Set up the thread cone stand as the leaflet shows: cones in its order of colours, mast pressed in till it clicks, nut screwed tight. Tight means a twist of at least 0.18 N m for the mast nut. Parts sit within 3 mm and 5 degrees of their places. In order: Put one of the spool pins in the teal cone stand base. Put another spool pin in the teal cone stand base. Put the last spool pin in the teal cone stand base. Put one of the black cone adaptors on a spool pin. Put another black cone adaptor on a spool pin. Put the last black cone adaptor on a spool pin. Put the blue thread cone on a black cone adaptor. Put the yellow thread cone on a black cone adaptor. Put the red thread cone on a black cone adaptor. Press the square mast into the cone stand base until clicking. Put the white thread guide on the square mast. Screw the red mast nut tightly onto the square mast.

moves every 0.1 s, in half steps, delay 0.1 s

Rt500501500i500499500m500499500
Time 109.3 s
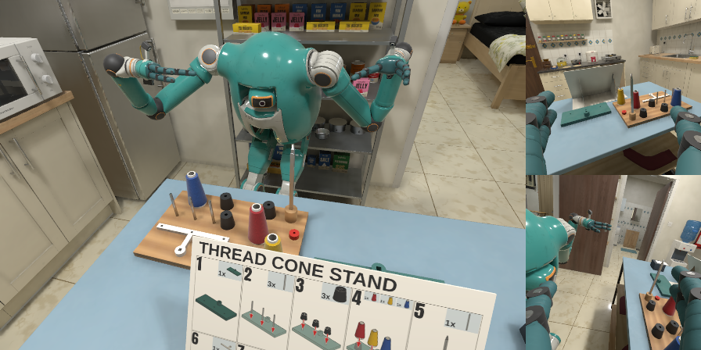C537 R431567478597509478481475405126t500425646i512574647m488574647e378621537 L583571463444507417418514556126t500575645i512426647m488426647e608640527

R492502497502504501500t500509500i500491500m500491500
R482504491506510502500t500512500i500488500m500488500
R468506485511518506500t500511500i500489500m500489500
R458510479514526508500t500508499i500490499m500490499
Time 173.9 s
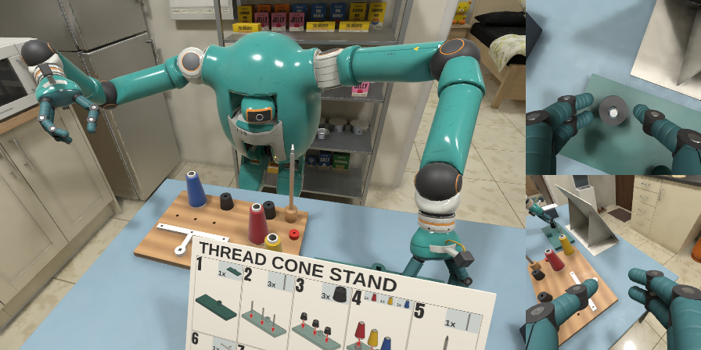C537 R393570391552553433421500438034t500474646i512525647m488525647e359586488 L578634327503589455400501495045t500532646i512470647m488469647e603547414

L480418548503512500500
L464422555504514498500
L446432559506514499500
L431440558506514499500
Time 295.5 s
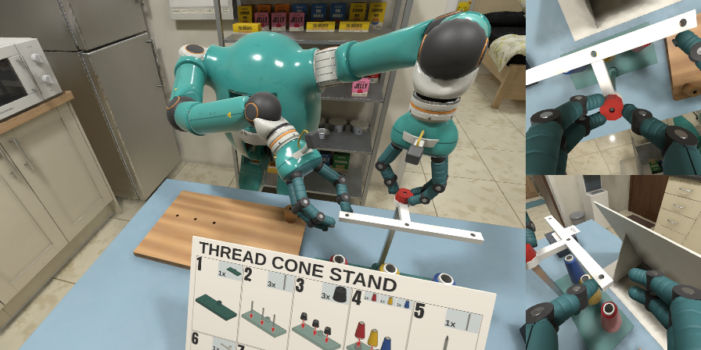C537 R527588338552553433421500439034t500474645i512525647m488525647e444578426 L559583348501600501421500561017t500518645i512482646m488485646e594535411

L498498499499518502500
L498498499499518502500
L497498498500518500500
L497498498500518500500
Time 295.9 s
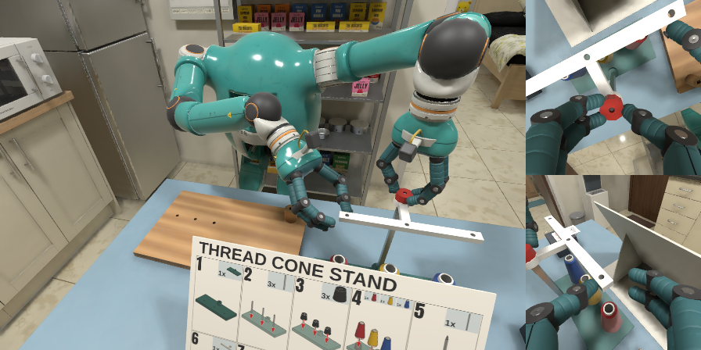C537 R527588338552553433421500439034t500474645i512525647m488525647e444578426 L559583348501600501431500572017t500518645i512482646m488485646e595535411

L500500500500496500500
hold
hold
hold
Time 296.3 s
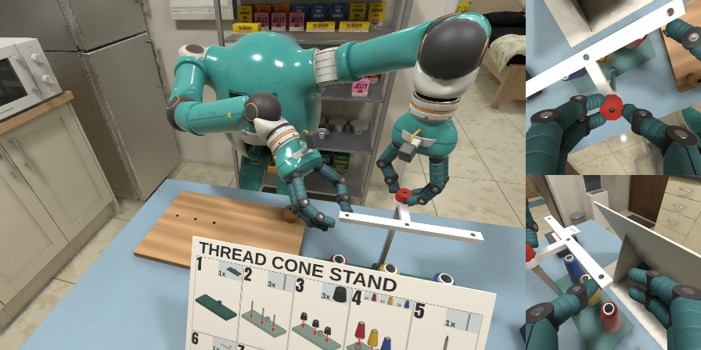C537 R527588338552553433421500439034t500474646i512525647m488525647e444578426 L559583348501600501429500570017t500518645i512482646m488485646e595535412

hold
L498500499500512500500
L500500500500522500500
L500500500500524500500
L500500500500526500500
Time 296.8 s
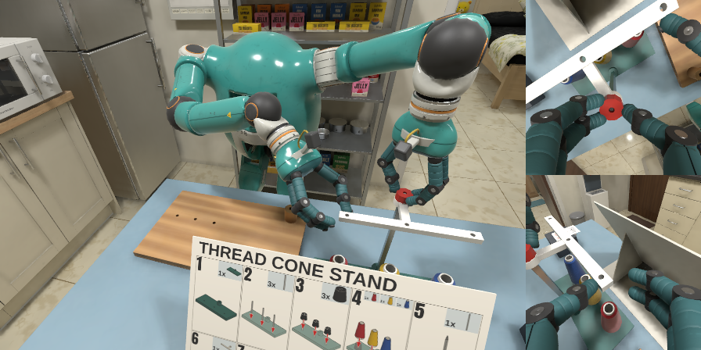C537 R527588338552553433421500439034t500474646i512525647m488525647e444578426 L559583348501600501436500577017t500518645i512482646m488485646e595535411

L500500500500526500500
L500500497500524500500
L500500497500516500500i500517493m500510496
L497500498m500508497
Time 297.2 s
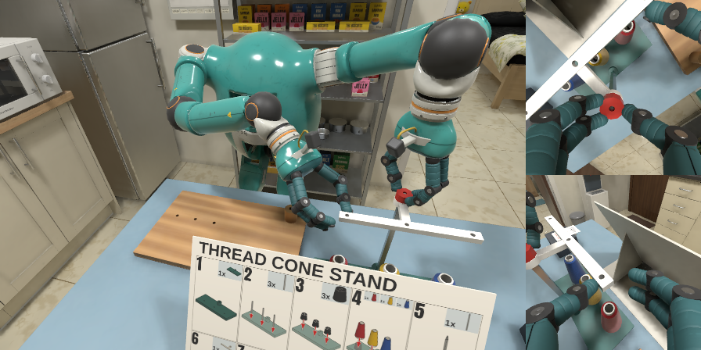C537 R527588338552553433421500439034t500474645i512525647m488525647e444578426 L560583348501600501451500587016t500518645i512481646m488487645e595536412

hold
hold
L497498498502512501500
L497498498502522501500
L497500498500524500500
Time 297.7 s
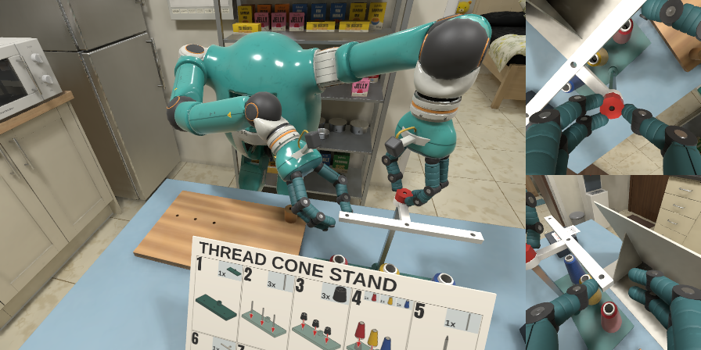C537 R527588338552553433421500439034t500474645i512525647m488525647e444578426 L560583348501600501454499589016t500517645i512481646m488488645e595536411

L495500496499524502500
L495498496499526502500i500519493m500505498
L495498496500524500500
L494500498500516500500
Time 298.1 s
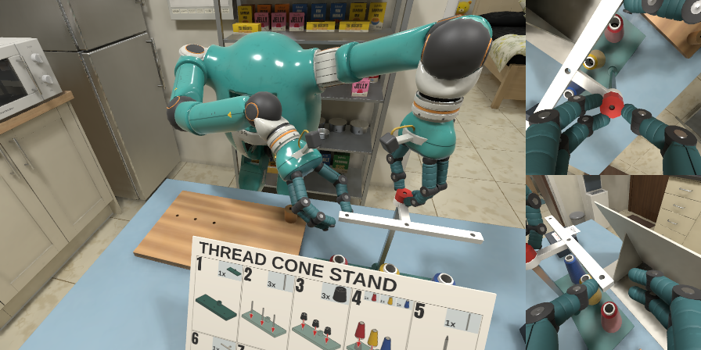C537 R527588338552553433421500439034t500474645i512525647m488525647e444578426 L560583348501600501473499596015t500517645i512480646m488490645e596536411

hold
Li500520492m500503499
hold
L498500499500500500500
hold
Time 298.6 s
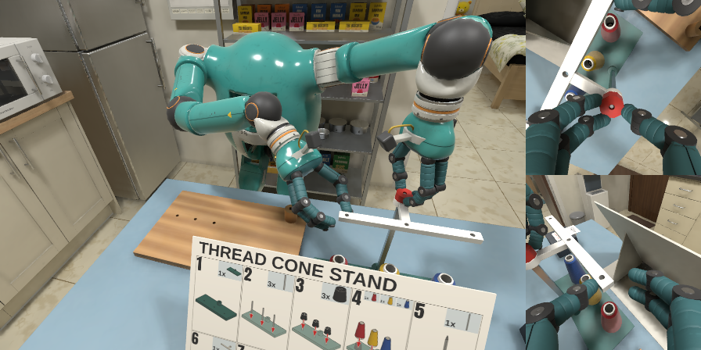C537 R527588338552553433421500439034t500474645i512525647m488525647e444578426 L560583348501600501476499597015t500517645i512480646m488490645e596537411

hold
hold
L500500500500500500500
hold
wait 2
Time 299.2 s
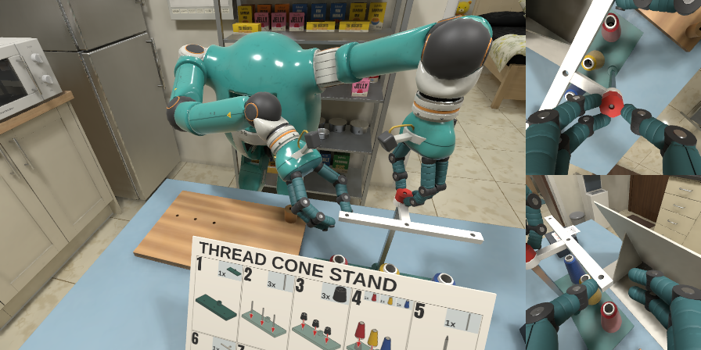C537 R527588338552553433421500439034t500474646i512525647m488525647e444578426 L560583348501600501475499597015t500517645i512480646m488490645e596537412

R500500500 Lt500484493m500502499
R501500506 Lt500492497i500510497m500501500
R503500510 Lt500501500i500500501m500499500
Lt500502500i500498500m500498500
Rt500499500 Lt500503500i500497500m500497500
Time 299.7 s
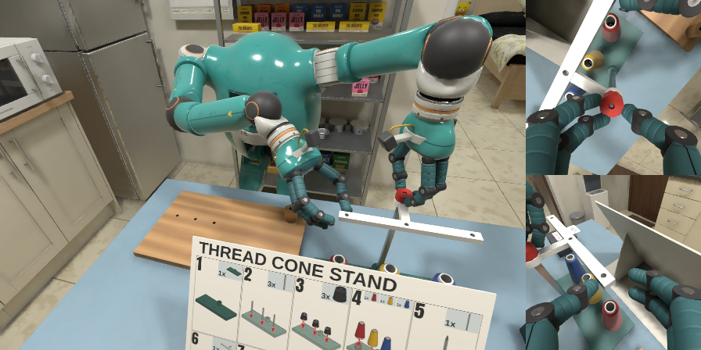C537 R528587340551553432421500439033t500474645i512525647m488525647e443579426 L560583348501600501475499597017t500518645i512479647m488489645e596537412

Lt500503500i500497499m500496500
Lt500508500i500492500m500486501
Li500494500m500484501
Lt500506500i500498500
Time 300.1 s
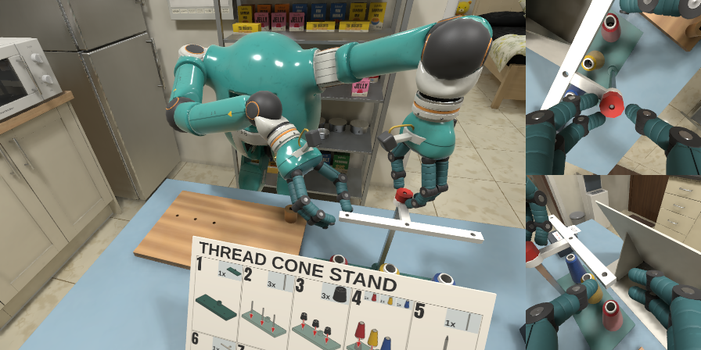C537 R528588340551553433421500439034t500473645i512525647m488525647e443579426 L560583348501600501476499597033t500525645i512472646m488478646e596537412

L500502500500502500500m500495500
L500502500500504500500
Lm500501500
hold
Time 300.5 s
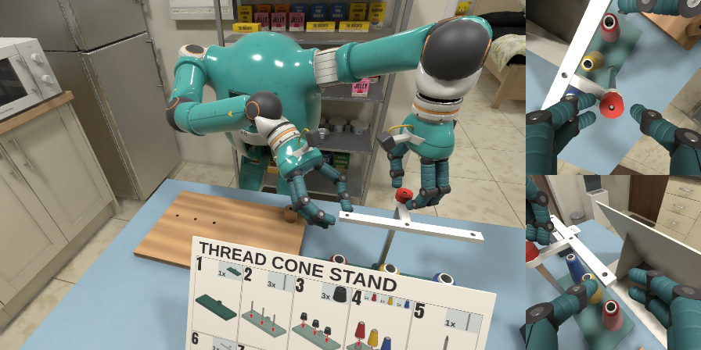C537 R528588340551553433421500439034t500473645i512525647m488525647e443579426 L560583348501600501478499597038t500528645i512472646m488472646e596537412

hold
R497482508 L498478499
R490464515 L500458497497500500500
R473460527 L514454501490500500500
R455466538 L536464506481500498500
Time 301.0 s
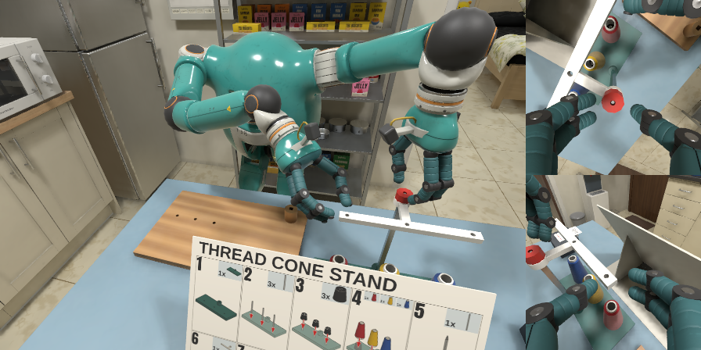C537 R527584341552553432421500439034t500473645i512525647m488525647e442578425 L560579347501600500478500597038t500528645i512473646m488473646e595535412

R441472545 L555472508474500497500
R435476550e424510506 L564478510470500496500
R433482549e424508509 L567480509470500496500
R437484547e434508512 L567480509468500498500
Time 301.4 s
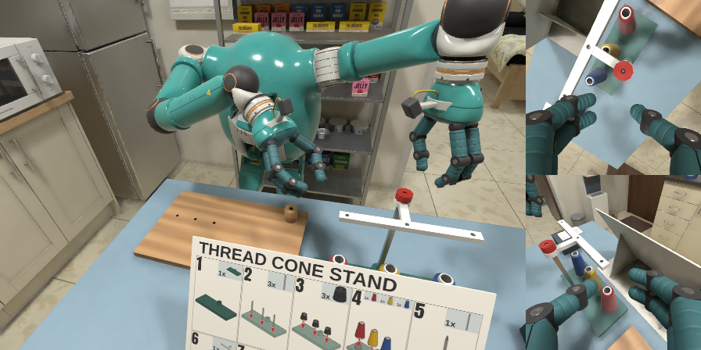C537 R515577351551553432421500439034t500473645i512525647m488525647e428580426 L571572348503598482478518596038t500528645i512473646m488473646e605536421

R451486535e450506511 L565480508470500496500
R467490525 L558482508473500496500
R483498512 L545488505478500498500
R495498503 L530492504486500499500
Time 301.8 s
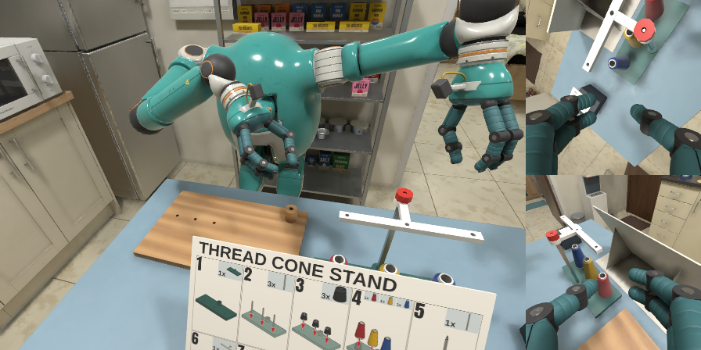C537 R504574359551553432421499439034t500473645i512525647m488525647e416581428 L586567350505591458478542588038t500528645i512473646m488473646e618541436

L516496502493500499500
hold
hold
hold
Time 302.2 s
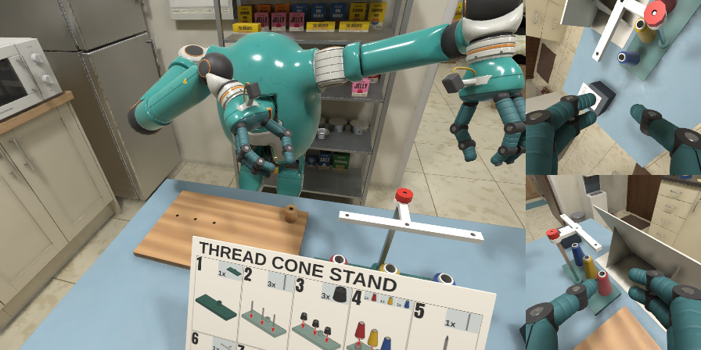C537 R503574359552553433421500439034t500473645i512525647m488525647e416581428 L589566350505589454479546586038t500528645i512473646m488473646e619542439

hold
hold
hold
hold
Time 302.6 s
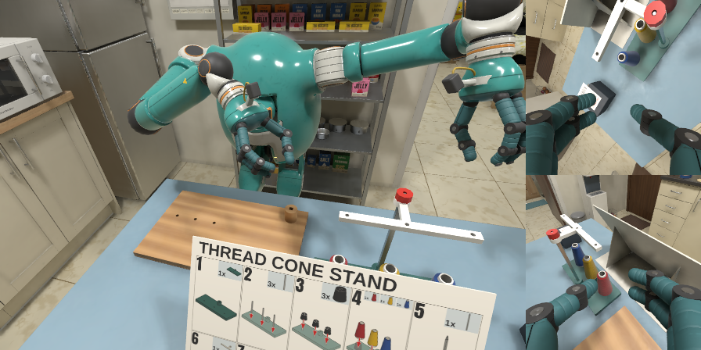C537 R503574359552553433421500439034t500473645i512525647m488525647e416581428 L589566350505589454479546586038t500528645i512473646m488473646e619542438

hold
hold
hold
hold
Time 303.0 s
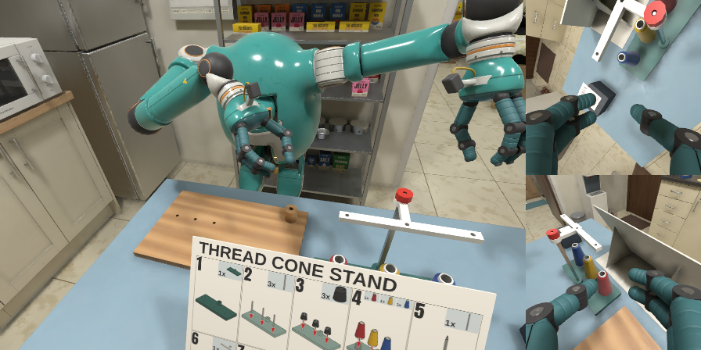C537 R503574359552553433421500439034t500473645i512525647m488525647e416581428 L589566350505589454479546586038t500528645i512473646m488473646e619542438

done
